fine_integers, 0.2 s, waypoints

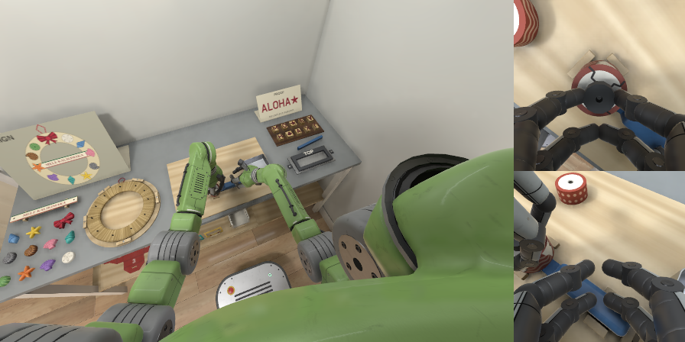R 545 -79 62, 55 47 -69, 65 -76 0, 6, tips 18 -11 147, 18 11 146, -18 11 146, -18 -11 146. L 518 21 63, 0 0 -100, 73 -68 0, 23, tips 18 19 146, 18 -20 147, -18 -6 142, -18 6 142. Base. Camera 96 -23 828, 50 -17 -85, -33 -94 0
54506,-7869,6175,-24907,-9281,-10753,603,1842,-1137,14660,1842,1066,14622,-1842,1134,14644,-1842,-1078,14650,51802,2147,6266,-28812,-12467,4,2308,1807,1894,14612,1842,-2014,14651,-1842,-580,14194,-1843,561,14194,0,0,0

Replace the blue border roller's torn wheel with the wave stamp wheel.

54364,-7813,5699,-24919,-9288,-10692,619,1842,-1123,14657,1842,1100,14635,-1842,1133,14745,-1842,-1217,14759,52617,1757,6298,-24682,-19387,23,850,1892,490,14107,1842,86,13951,-1842,20,13994,-1842,-39,13994,4,-2,-2
